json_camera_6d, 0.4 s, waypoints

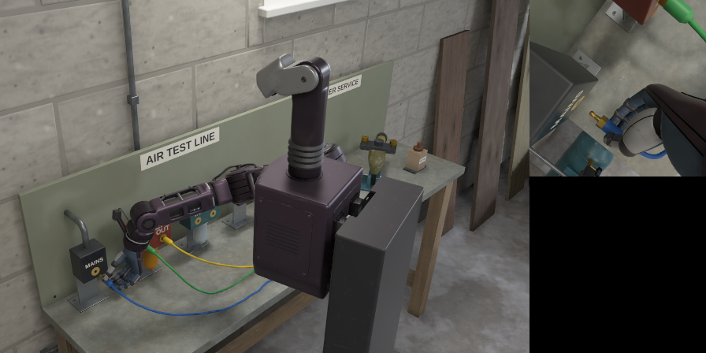R -398 265 1474, -69 69 -20, 29 52 80, 11, tips 14 30 104, 17 53 106, 3 53 105, -11 48 103, -24 48 92. Base. Camera 1096, 3 -87 -48
{"arm": {"position": [-0.398, 0.265, 1.474], "rotation": [-0.660, -0.500, 0.562, 0.288, 0.522, 0.803], "gripper": 0.011, "thumb": [0.014, 0.030, 0.104], "index": [0.017, 0.053, 0.106], "middle": [0.003, 0.053, 0.105], "ring": [-0.011, 0.048, 0.103], "little": [-0.024, 0.048, 0.092]}, "base": [0.000, 0.000, 0.000]}

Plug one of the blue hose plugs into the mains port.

{"arm": {"position": [-0.402, 0.262, 1.477], "rotation": [-0.661, -0.500, 0.560, 0.288, 0.521, 0.804], "gripper": 0.000, "thumb": [0.015, 0.047, 0.098], "index": [0.017, 0.042, 0.102], "middle": [0.004, 0.049, 0.103], "ring": [-0.011, 0.047, 0.102], "little": [-0.023, 0.048, 0.092]}, "base": [0.000, 0.000, 0.000]}
